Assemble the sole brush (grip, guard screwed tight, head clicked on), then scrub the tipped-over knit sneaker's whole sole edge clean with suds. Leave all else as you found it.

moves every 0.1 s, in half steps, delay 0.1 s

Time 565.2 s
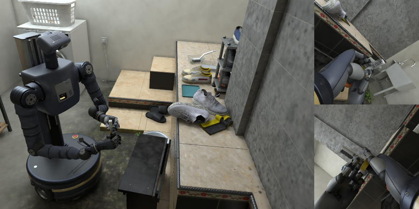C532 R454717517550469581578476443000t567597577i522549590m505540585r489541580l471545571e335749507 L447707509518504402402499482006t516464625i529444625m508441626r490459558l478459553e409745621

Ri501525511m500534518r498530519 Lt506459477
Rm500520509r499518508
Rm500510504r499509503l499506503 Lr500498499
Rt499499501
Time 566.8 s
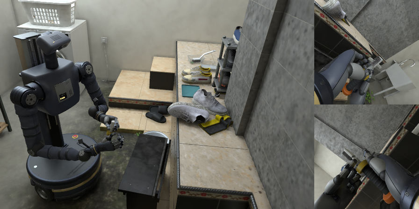C532 R454717513550470581578476442000t564595581i523578604m505581610r487576605l469567590e335749506 L447707509518503402402499482005t519464625i524442626m506445625r490457556l478458551e409745621

R496490447497488503500
R497482451493476504500
R498474454490466507500
R497468457488462510500
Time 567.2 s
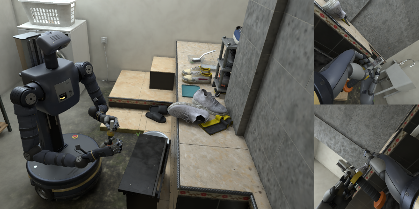C532 R453716502543473586584477451000t564596580i523578604m505581610r487576605l469567590e336745492 L447706509518503402402499482005t519464625i526443625m509444625r490457556l478458551e409745621

R497464457487462511500
R498464461487462511500 Lt503459477m496517491
R499464463486462509500
R500462473486462509500
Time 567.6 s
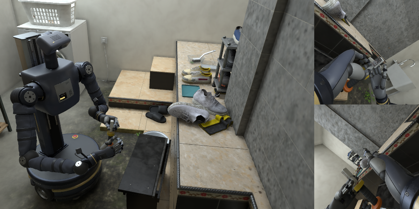C532 R452709493518484597596480479000t564596580i523578604m505581610r487576605l469567590e344734471 L447706509518503402402499482005t519464625i526443625m509444625r490457556l478458551e409745621

R500460485488462510500
R499460498488464510500
R500462506488466508500e552446471
R500472508491474505500
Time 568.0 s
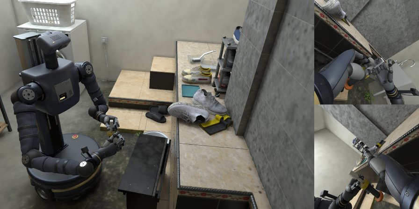C532 R451701490490493599599486509000t564596580i523578604m505581610r487576605l469567590e356723462 L447706509518503402402499482005t518464625i526443625m510443626r490457556l478458551e409745621

R500482506495484504500
R500492506497492503500
R501496502
hold
